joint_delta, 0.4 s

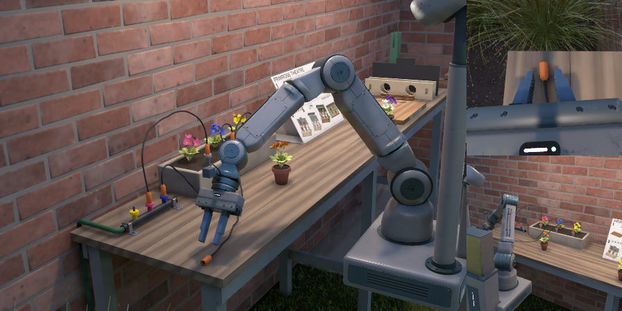R joints -22 30 30 101 32 29 106, 411 497 55, -5 64 -77, 100 8 0, 30. Torso joints 364. Base. Camera -313 1516 681, 51 -80 -31, -85 -52 -4

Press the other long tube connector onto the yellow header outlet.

R476544498498503447494500 B500500500
